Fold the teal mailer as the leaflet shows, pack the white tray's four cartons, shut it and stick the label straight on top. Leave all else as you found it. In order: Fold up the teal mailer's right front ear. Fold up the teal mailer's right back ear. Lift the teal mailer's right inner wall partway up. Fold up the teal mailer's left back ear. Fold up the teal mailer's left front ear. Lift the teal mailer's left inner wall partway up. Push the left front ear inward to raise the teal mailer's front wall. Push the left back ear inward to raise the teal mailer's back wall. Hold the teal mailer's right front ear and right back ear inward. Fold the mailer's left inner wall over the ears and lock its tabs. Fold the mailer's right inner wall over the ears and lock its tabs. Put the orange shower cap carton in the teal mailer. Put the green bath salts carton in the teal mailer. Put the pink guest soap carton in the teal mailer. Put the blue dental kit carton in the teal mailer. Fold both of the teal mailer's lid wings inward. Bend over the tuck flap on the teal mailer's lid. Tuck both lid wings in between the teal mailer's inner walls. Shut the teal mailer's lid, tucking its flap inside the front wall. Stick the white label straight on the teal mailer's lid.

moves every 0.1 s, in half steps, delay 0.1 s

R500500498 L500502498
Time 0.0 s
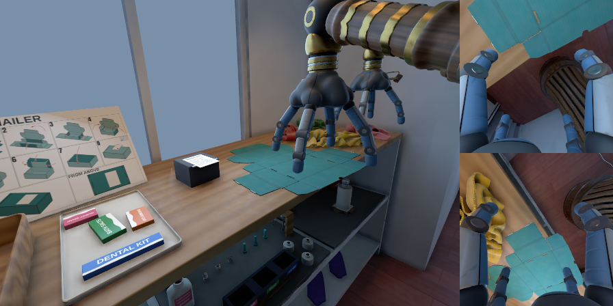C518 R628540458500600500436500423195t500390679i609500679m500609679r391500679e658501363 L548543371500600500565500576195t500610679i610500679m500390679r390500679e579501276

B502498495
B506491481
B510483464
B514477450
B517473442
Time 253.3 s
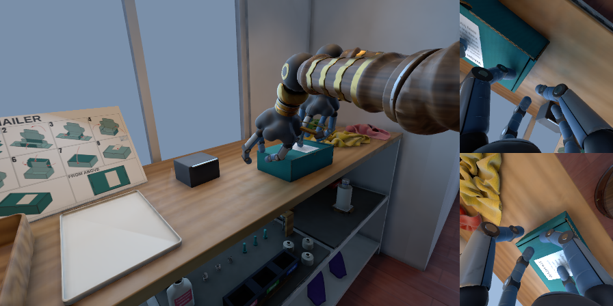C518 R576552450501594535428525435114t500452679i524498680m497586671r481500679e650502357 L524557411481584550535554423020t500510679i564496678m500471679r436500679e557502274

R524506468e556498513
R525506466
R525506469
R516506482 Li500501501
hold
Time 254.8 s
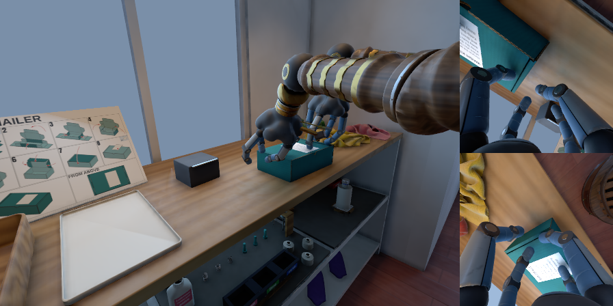C518 R580554446496597525429515431115t500452679i523498679m500587671r481500679e659502358 L524557411480585550535553423020t500510679i564495677m500471679r436500679e557502274

R478502533
R478502531i502500501
R478502531i503500501
R478502531
R479502532i502500501
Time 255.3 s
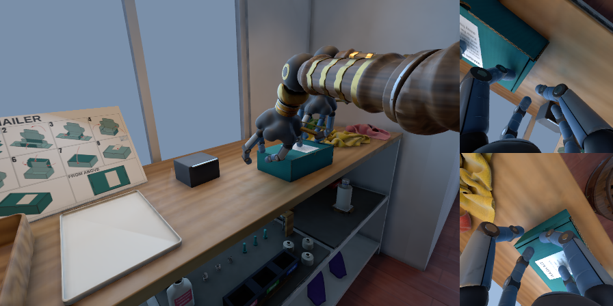C518 R574554455496597524429515431116t500452679i525498680m500588671r481500679e641502357 L524557411480584550535553423020t500510679i564495677m500471679r436500679e557502274

R479502532i502500501
R476500532e440488501
R476500532i502500501e443486503
R478502526i502500501e453486505
R487502516i502500501
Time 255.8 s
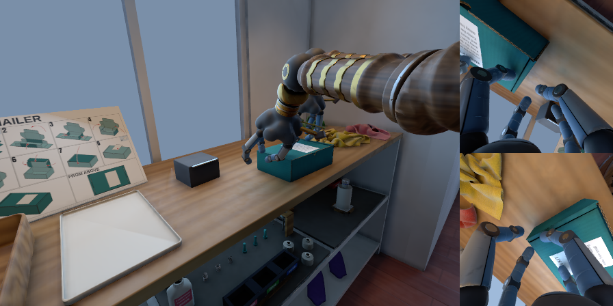C518 R567554464497597524429515431116t500452679i526498681m500588671r481500679e624498358 L524557411480585550535553423020t500510679i564495677m500471679r436500679e557502274

R497502505i503500501
hold
hold
R501498496509504489500 L500510500
R500492488515506481500 L500512500
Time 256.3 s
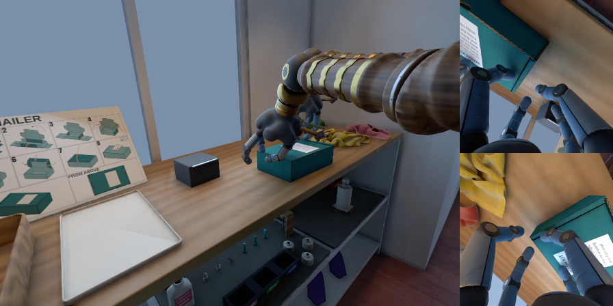C518 R566554465498597526429517432116t500452679i527498681m500588671r481500679e621497358 L524557411480584550535553423020t500510679i564495677m500471679r436500679e557502274

R510496478512504486500i502500501 L498512499
R521504471
R525508469
R526508467
R526508467
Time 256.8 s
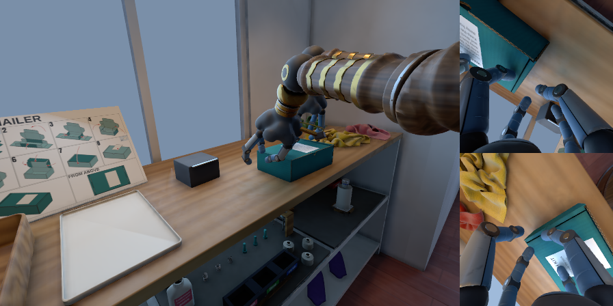C518 R570552459505595532428526435114t500452679i530498682m497586670r481500679e629499356 L524558411481584550535554423020t500510679i564494677m500471679r436500679e557502274

R525508466 Li500501501
R525508466
R526508467
R526508467 Li500502501
R525508466
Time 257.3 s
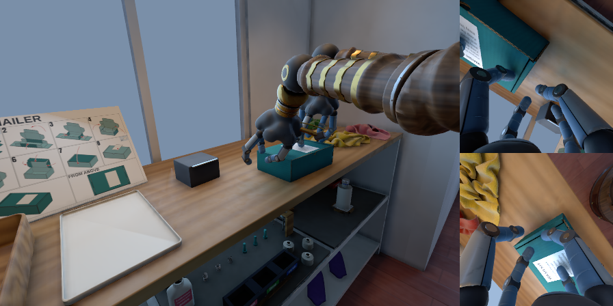C518 R576552450505595532428525435114t500452679i530498682m496585670r481500679e646502356 L524558411481584550535554423020t500510679i564493677m500471679r436500679e557502274

R525508466 Li500502501
R525508469
R516508479
hold
hold
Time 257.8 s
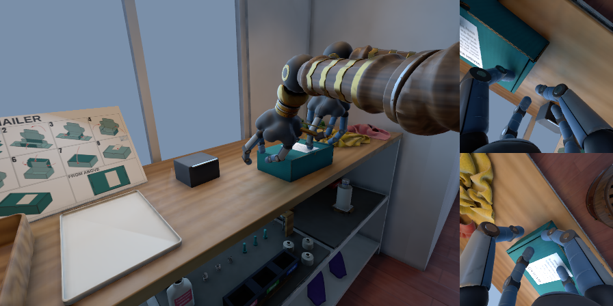C518 R581553443505595532428525435113t500452679i530498682m496585670r481500679e660502358 L524558411480584550535554423020t500510679i564493676m500471679r436500679e557502274

hold
R506474502501500498500 L494476494
R516444508501504503500e501500506 L486444488i500502501
R532448524501512513500 L466438471
R551470538501518520500 L446452451
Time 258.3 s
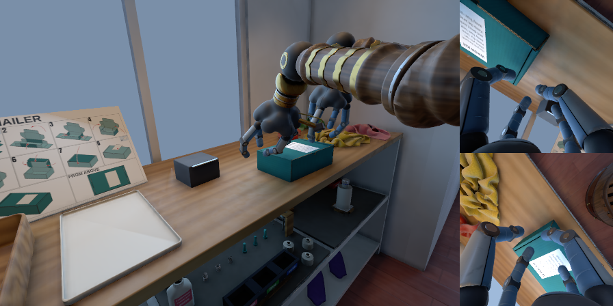C518 R583545445503595531426523437115t500452679i530498682m499587671r481500679e660502359 L521550409479585549534553423020t500510679i564495677m500471679r436500679e557502273

R560482547499522523500 L438460441e501496469
R560488547498522525500 L436466441
R559490545500522526500 L443472451
R559490545501522524500 L454478461
R559490545501522524500 L475490476
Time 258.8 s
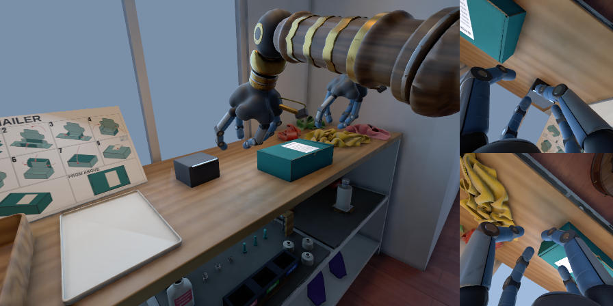C518 R599540458488594532411504454115t500452679i530498682m500587671r481500679e672501359 L505540395479585549534553423020t500510679i564495677m500471679r436500679e558501266

R557492544499520523500e529494493
R549492539500518522500
R538494530501514517500
R523496515501508510500
hold
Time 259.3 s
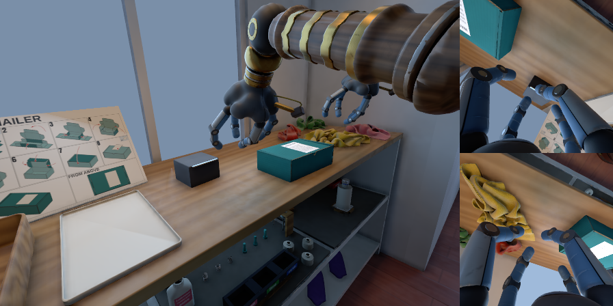C518 R612538469475591534406486470115t500452679i530498682m500587671r481500679e678500357 L503539393479585549534553422020t500510679i564495677m500471679r436500679e559501265

hold
R499502497
hold
hold
L501500496
L502498494
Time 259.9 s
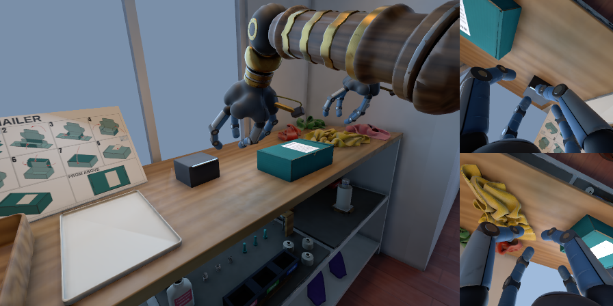C518 R612538469475591534406485470115t500452679i530498682m500587671r481500679e678499356 L503539393479585549534553423020t500510679i564495677m500471679r436500679e559501265

hold
hold
hold
hold
hold
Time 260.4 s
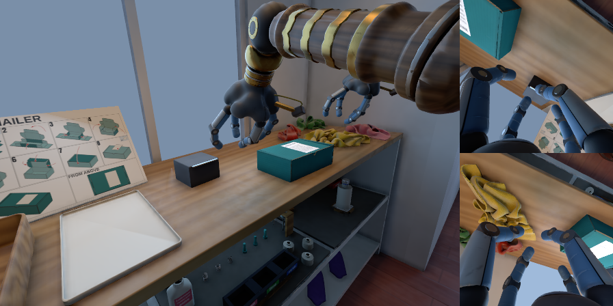C518 R612538469475591534406485470115t500452679i530498682m500587671r481500679e678499356 L503538392479585549534553423020t500510679i564495677m500471679r436500679e559501265

hold
hold
hold
hold
hold
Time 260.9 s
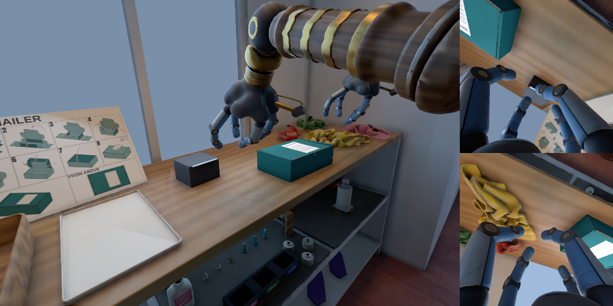C518 R612538469475591534406485470115t500452679i530498682m500587671r481500679e678499356 L503538392479585549534553423020t500510679i564495677m500471679r436500679e559501265

done
